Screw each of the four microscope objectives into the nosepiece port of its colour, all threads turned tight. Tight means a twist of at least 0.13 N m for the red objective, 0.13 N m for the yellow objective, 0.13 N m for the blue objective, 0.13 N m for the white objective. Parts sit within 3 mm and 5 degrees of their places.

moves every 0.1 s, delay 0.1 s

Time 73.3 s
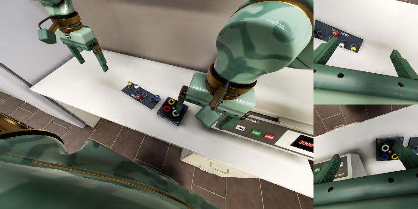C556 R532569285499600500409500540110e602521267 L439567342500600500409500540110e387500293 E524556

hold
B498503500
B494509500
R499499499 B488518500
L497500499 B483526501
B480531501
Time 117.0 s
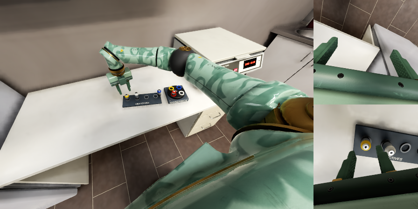C552 R456609358500600500586500551042e525550336 L377568237500600500417500444110e392501167 E466552

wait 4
R501500500
hold
hold
hold
R500514499
R500528499
R501529499
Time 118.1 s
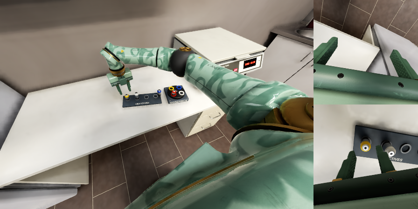C552 R456611359500600500586500551042e525551335 L377568237500600500417500444110e392501167 E466552

R501520500
R500510499
hold
hold
hold
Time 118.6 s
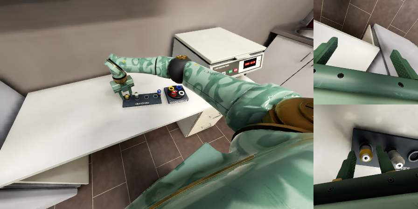C552 R456621358500600500586500551042e524556334 L377568237500600500417500444110e392501167 E466552

R501499500500500500477
hold
hold
hold
hold
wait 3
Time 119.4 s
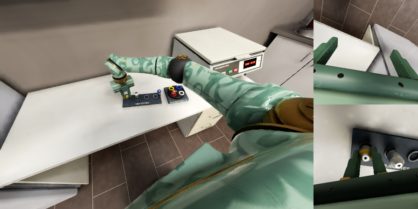C552 R456620358500600500586500551023e524556334 L377568237500600500417500444110e392501167 E466552

R500499500500500500495
R500498500
R500494500500496500500
R501487500500488500500
R503478500500482500500
R508468501500480500500
R519464504499481500500
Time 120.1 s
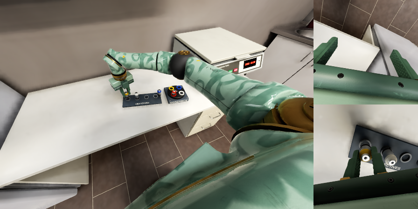C552 R457614359500600501575500567023e525553335 L377568237500600500417500444110e392501167 E466552

R532466507499481500500
R542474510499480500500
R549484512499480499500
R552494512499481499500
R553498512499481500500
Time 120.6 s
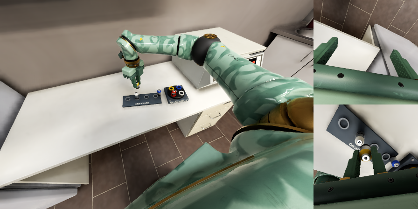C552 R476600364500600500546500589023e543543341 L377568237500600500417500444110e392501167 E466552

R553500512499481500500
R553500512500481499500
R552501512500481499500
R553503512499480499500
R551506512499480500500
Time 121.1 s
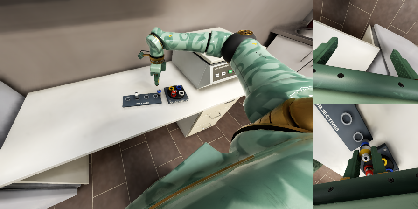C552 R505601370500600500511500599023e569540341 L377568237500600500417500444110e392501167 E466552

R546509511500481500500
R538512509500481500500
R526515506500481499500
R515514503500485499500
R506509501500492500500
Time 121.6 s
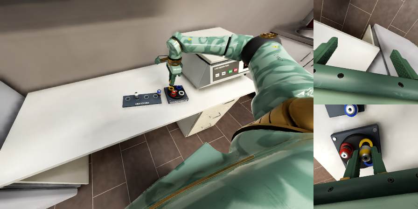C552 R524607375500600500476500597023e584541336 L377568237500600500417500444110e392501167 E466552

R501504500
hold
hold
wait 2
R500503499
R500506499
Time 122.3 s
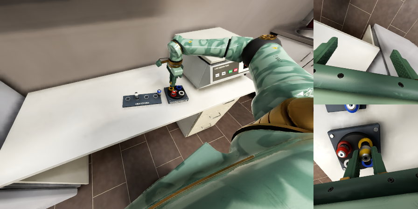C552 R525609376500600500472500596023e585542336 L377568237500600500417500444110e392501167 E466552

R500507499
R500505500
R500504500
R500504500
hold
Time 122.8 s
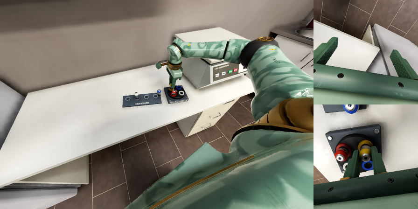C552 R525613375500600500473500596023e584543336 L377568237500600500417500444110e392501167 E466552

hold
hold
R500501500500514500500
R500501500500528500500
R500501500501540500500
R500501500501548500500
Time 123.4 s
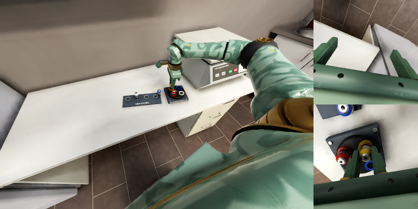C552 R525613376500600500492500600023e584544336 L377568237500600500417500444110e392501167 E466552

R500501500501553500500
R500501500501553500500
R500501500501553500500
R500501500501554500500
R500501500501553500500
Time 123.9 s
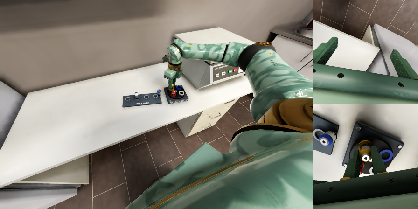C552 R525613375500600500575500566023e584547336 L377568237500600500417500444110e392501167 E466552

R500501500501552500500
R500501500501553499500
R500501500501553499500
R500501500501553500500
R500501500501554500500
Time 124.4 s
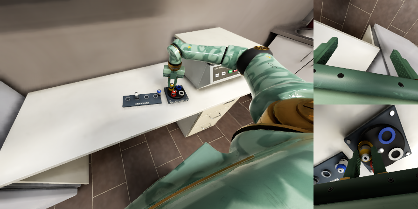C552 R525613375500600500597500475023e585550335 L377568237500600500417500444110e392501167 E466552

R501501500501553500500
R501501500500553500500
R500501500500553500500
R500501500501553500500
R500501500501553500500
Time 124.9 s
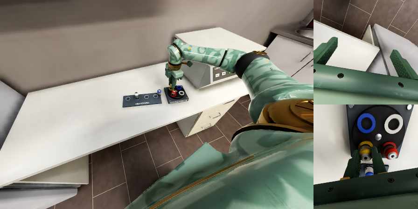C552 R525613375499600500534500406023e585553335 L377568237500600500417500444110e392501167 E466552

R501501500500553500500
R501501500500553500500
R501501499501549500500
R500501499501532500500
hold
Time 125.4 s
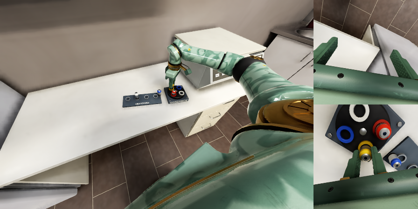C552 R525613375499600500443500418023e585557334 L377568237500600500417500444110e392501167 E466552

hold
hold
R500499500500500500500
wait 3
R500500499500493500510
R501501499500482500508
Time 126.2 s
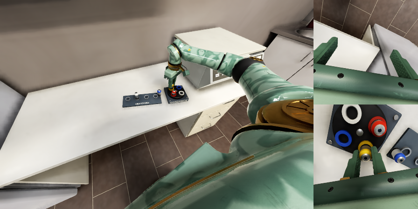C552 R525613375499600500436500424026e584557334 L377568237500600500417500444110e392501167 E466552

R501501500500466499500
R501500500500452499500
R500499500499445500500
R500499500499444500500
R500499499499443500500
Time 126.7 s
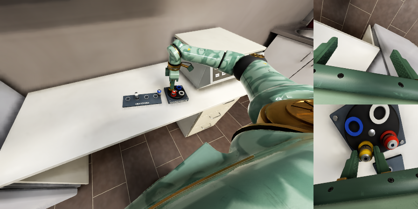C552 R525613375500600500506500400031e584555334 L377568237500600500417500444110e392501167 E466552

R500499499500443500500
R501499500500443500500
R501500500499444500500
R500500500499444500500
R500500500500443500500
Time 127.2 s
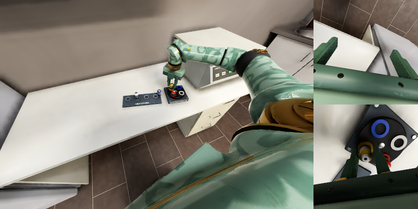C552 R525614375500600500590499456031e585551335 L377568237500600500417500444110e392501167 E466552

R500499499500443500500
R500499499499443500500
R500499500499444500500
R501499500499444500500
R501500499499443500500
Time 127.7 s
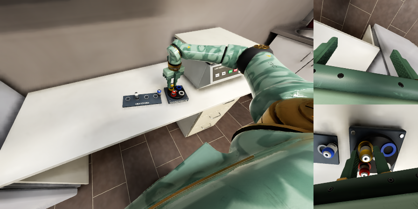C552 R525613375500600500583500556031e584548335 L377568237500600500417500444110e392501167 E466552

R500499500500443501500
R500499500499444501500
R500499500499443500500
R500500500500444500500
R500500500500443500500
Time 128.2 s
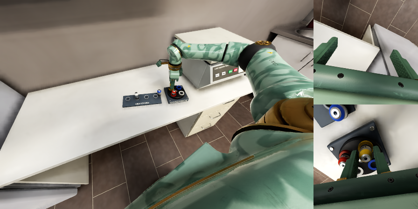C552 R525613375500600500493500600031e584546336 L377568237500600500417500444110e392501167 E466552

R501500499500444500500
R501499499499444500500
R500499500499444500500
R500499500500443500500
R500500500500443500500
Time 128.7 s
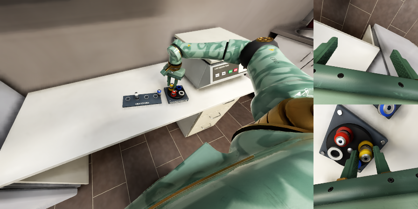C552 R525613375500600500410500544031e584543336 L377568237500600500417500444110e392501167 E466552

R500499500500447500500
R500499500500467500500e498494501
hold
hold
R501500499
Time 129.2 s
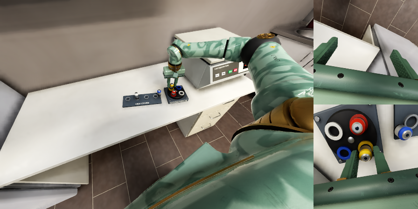C552 R525613376499600500401500484031e584541336 L377568237500600500417500444110e392501167 E466552

R501500499500501500490
R500500500500508500500
R500500500500517500500
R500500500500534500500
R500500500500548500500
R501500500500556500497
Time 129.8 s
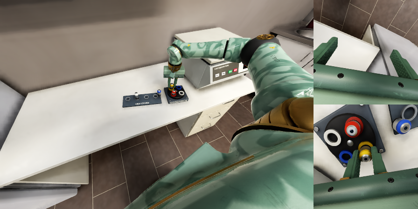C552 R525614375500600500401500511023e584542336 L377568237500600500417500444110e391501167 E466552

R501500500500557500500
R501500500501557500500
R501500500501556500500
R501500500500556500500
R501500500500557500500
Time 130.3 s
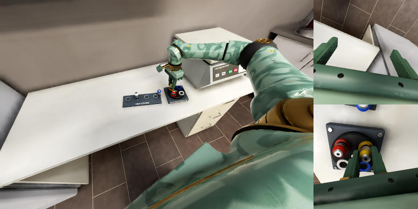C552 R525614375500600500459500591023e584545336 L377568237500600500417500444110e392501167 E466552

R501500500501558500500
R501500500501556500500
R501500499501557500500
R501500499501556500500
R501500499500556500500
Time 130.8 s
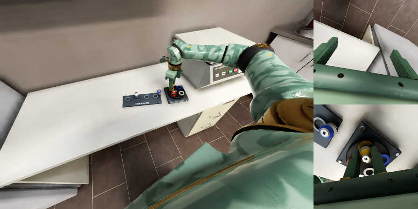C552 R525614376499600500559500581023e585548335 L377568237500600500417500444110e392501167 E466552

R500500499500557500500e500502500
R500500499500557499500
R500500499500556499500
R500500499501556500500
R500500499501557500500
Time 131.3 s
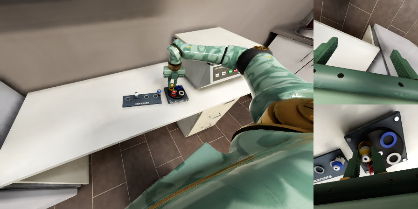C552 R525613375500600500600500490023e585550335 L377568237500600500417500444110e392501167 E466552

R500500499500557500500
R500500499500556500500
R500500499501556500500
R500500499501556500500
R500500499500557500500
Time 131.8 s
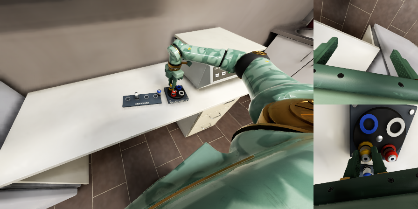C552 R525613375500600500541500409023e585553334 L377568237500600500417500444110e392501167 E466552

R500500499500557500500
R500500499501556500500
R500500499501553500500
R500500499500534500500
R500500500500512500500
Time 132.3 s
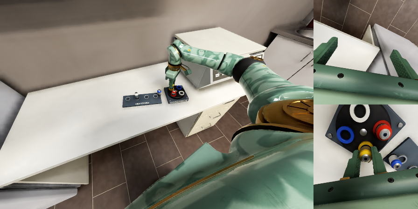C552 R525613375500600500443500418023e584557334 L377568237500600500417500444110e392501167 E466552

hold
hold
R500500500500492500508
R500500499500482500500
R500499499500466500500
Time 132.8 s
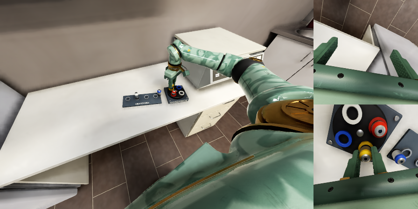C552 R525614375500600500438500422031e584558334 L377568237500600500417500444110e392501167 E466552

R500499500499451500500
R500499500499445500500
R500500500499444500500
R501499500500443501500
R501499500500443501500
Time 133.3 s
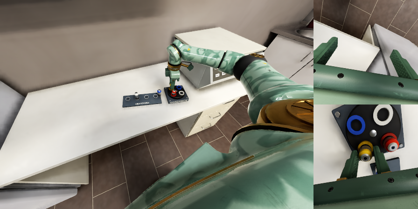C552 R525614375500600500517500401031e584555334 L377568237500600500417500444110e392501167 E466552

R501499499500444500500
R500499500500443500500
R500500500499443500500
R500500500499443500500
R500499499500443500500
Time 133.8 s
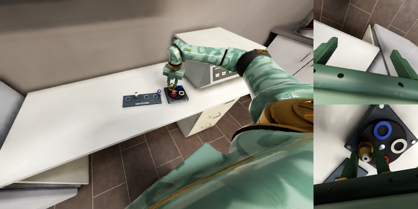C552 R525613375500600500594500466031e585551335 L377568237500600500417500444110e392501167 E466552

R500499499500444500500
R500499500500443500500
R501500500500444500500
R501499500499444500500
R500499500499444500500e498490502
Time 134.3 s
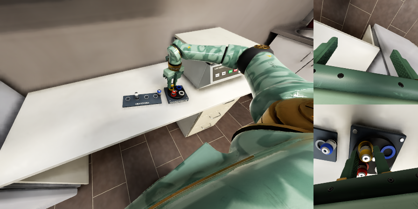C552 R525613375500600500576500564031e585548335 L377568237500600500417500444110e392501167 E466552

R500500500500444500500
R500500500500443500500
R501500499499442500500
R500499500499444500500
R500499500500444500500
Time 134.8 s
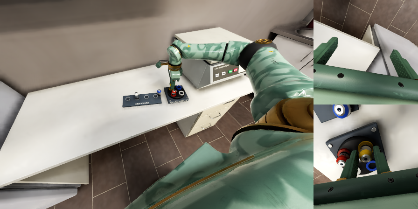C552 R525614375500600500482500598031e584544336 L377568237500600500417500444110e392501167 E466552

R500499500500444500500
R501499499499443500500
R500499499499444500500
R500500500500443500500
R500500500500447500500
